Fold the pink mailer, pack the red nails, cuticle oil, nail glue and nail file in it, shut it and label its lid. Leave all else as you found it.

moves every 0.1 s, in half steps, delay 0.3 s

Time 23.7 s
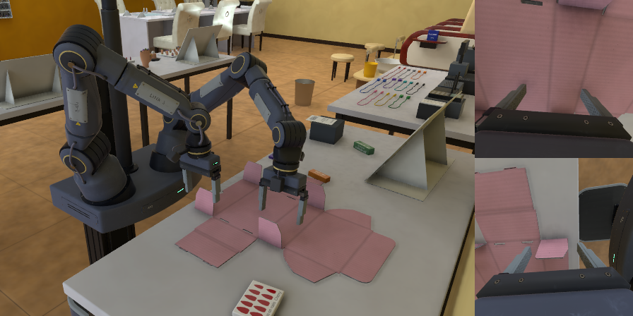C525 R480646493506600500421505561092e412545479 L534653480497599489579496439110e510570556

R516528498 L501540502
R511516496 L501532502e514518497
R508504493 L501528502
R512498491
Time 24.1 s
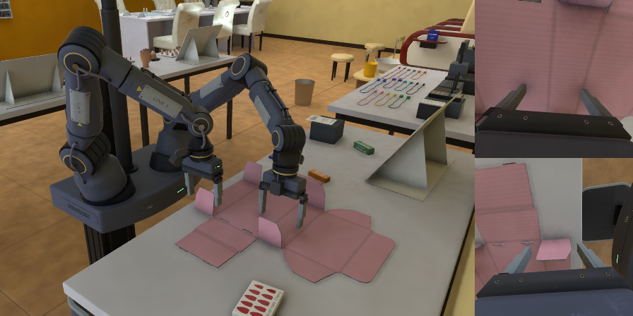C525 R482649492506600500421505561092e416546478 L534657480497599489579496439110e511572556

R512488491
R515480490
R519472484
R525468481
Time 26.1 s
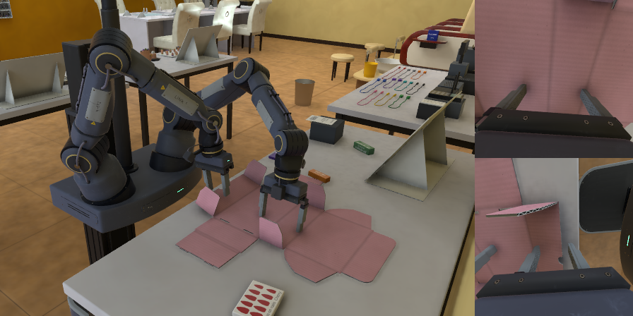C525 R491655513515599498422513561056e428547487 L534659480494599491579499439109e513574555

R517462484499500498500
R524460480
R531464475
R534472471499500498483
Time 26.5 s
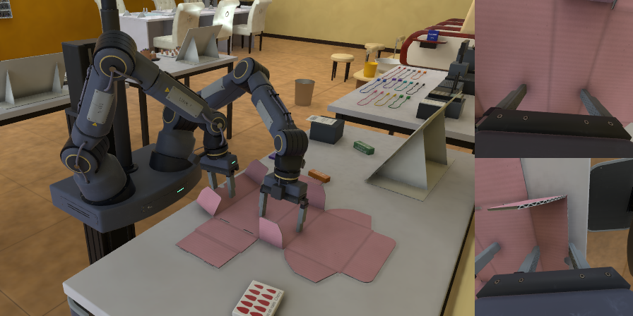C525 R495654511515599499422513561057e430548486 L534659480494599491579499439109e513574555

R536482471501500497500
R527494476504500499467
R515510488506500504500
R503526497507500508463
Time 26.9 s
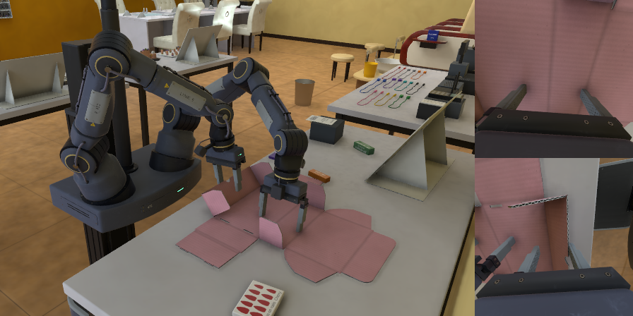C525 R500647507516599499421513560057e428548484 L534659480495599491579499439109e513574555

R496534501506500509500
R495534504506500509478
R494528502505500507500
R499522498504502505500 L499520503
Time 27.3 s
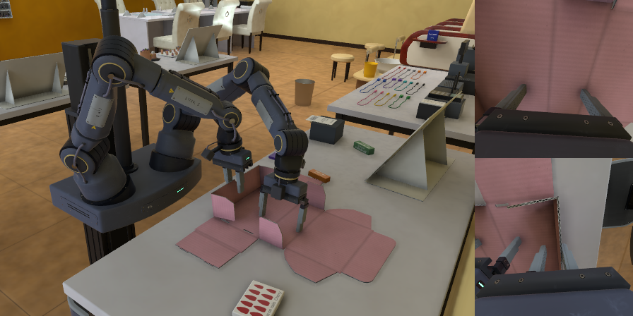C525 R503648504512599504421507561022e432551481 L534659480494599491579499439109e513574555

R499522498503502503500 L499492503
L504460505496500495483
L525432520498500494500
L550424538501500497500
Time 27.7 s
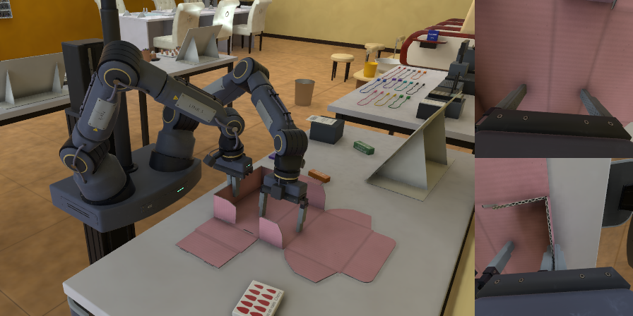C525 R503652505508599507421501561003e435553480 L534659480495599491579499439109e513574555

L572440555506500500500
R497524499 L582456566509500501500
R497532499 L583474573510500503500
R497540499 L572490573510500503500
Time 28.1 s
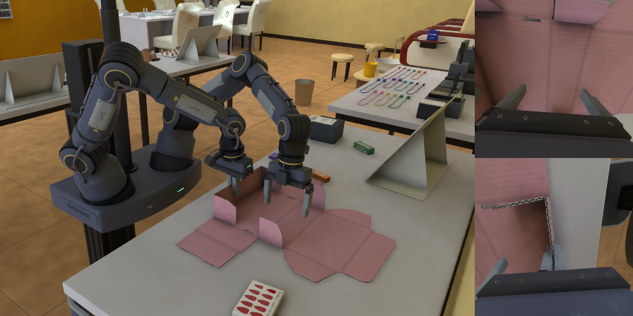C525 R503652505507599508421501561003e435554479 L539648484497600491579497439110e512570559

R497542499 L555512562510500503500
L536532546508500503500
L515546526
L504548511
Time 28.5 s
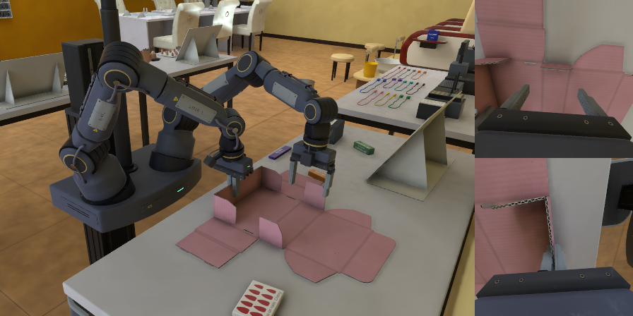C525 R503652505508599508421501561002e435554479 L556641499495600497579502439092e516571564

L498530501
hold
hold
hold
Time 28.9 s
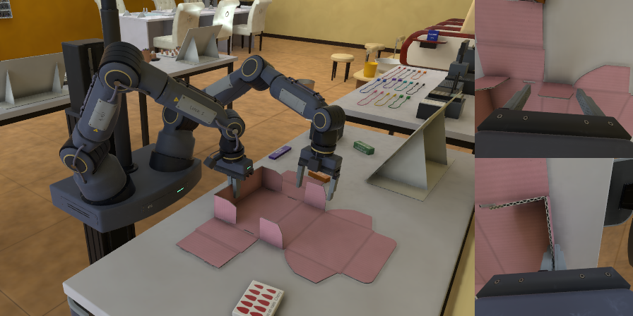C525 R503653505508599508421502561003e435554479 L561650505494600501579505439092e519575566

hold
L492500507
L486500514
L486490514500498500500
L484482513
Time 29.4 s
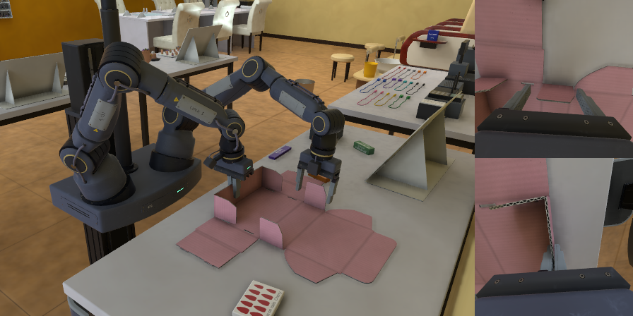C525 R503653505508599508421502561003e435554479 L561651505494600501579505439092e519575566

L478476515
L473472519
L470472521
L467474524501502504485
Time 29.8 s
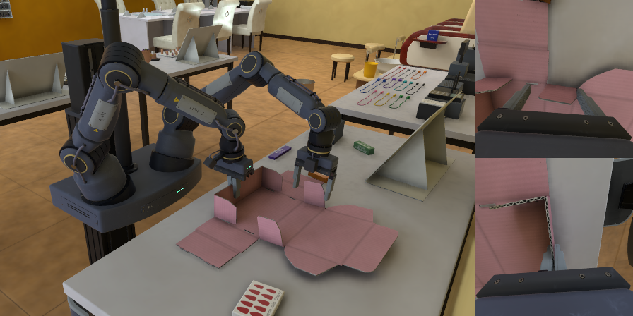C525 R503653505508599508421501561003e435554479 L559649507495600500579504439093e518571569

L468480522
L470486521501500504471
L473492519
L471500520504500505500
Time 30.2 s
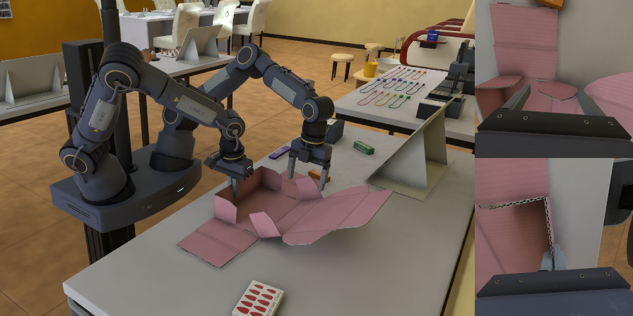C525 R503653505508599508421501561003e435554479 L555643511495600499579503439093e514565574

L470506523
L470510523
L479510517
L490510508
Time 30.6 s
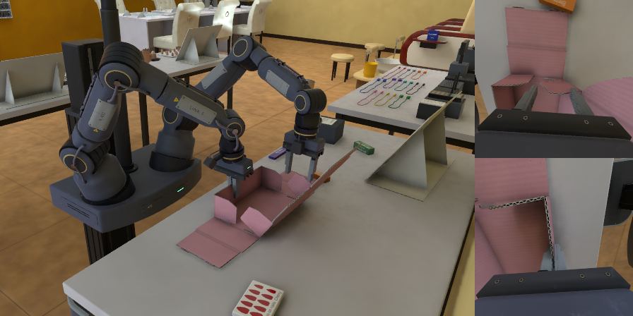C525 R503653505508599508421501561003e435554479 L550640514495600499579503439065e511561578

hold
hold
L488514509501498502500
L478518515500496500500
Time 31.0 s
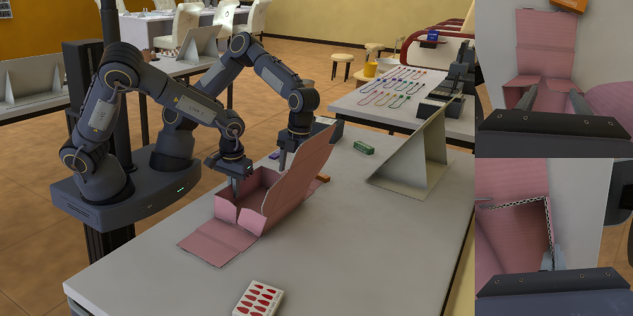C525 R503653505508599508421502561003e435554479 L546640517495600499579504439065e510559581

L472518522
L475518523
L484518515499500496500
R497532497500500504527 L493518509494500491500
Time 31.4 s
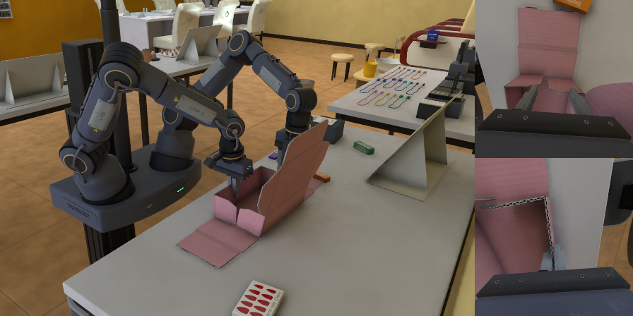C525 R503653505508599508421502561003e435554479 L544641519496600498580502440064e508557583

R497522497 L494518507
R497506497499498503540 L494518507
R496474495499498503540
R496436495499500503540 L494518507503500501500
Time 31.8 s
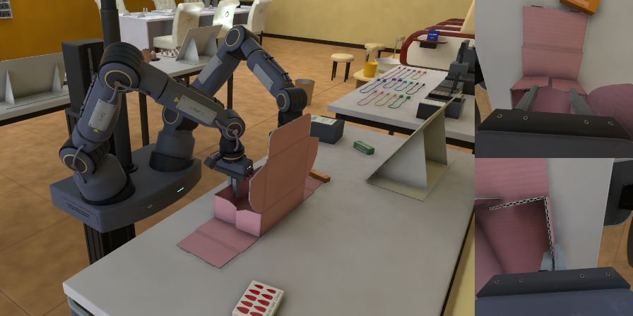C525 R503653505508599509420501561003e435554479 L541642521501600495580496440063e505554587

R494404490501508502540
R483394474501520504540
R467420438501544508533 L493518505
R452448407501568514500
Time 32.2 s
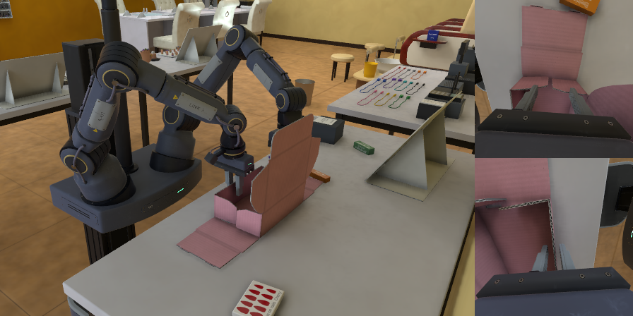C525 R503647504506599509420500560030e433553479 L541642521501600495580496441063e505554587

R446472390502578516500
R446482386501580514500
R448498381500576511500
R454512378497572508500
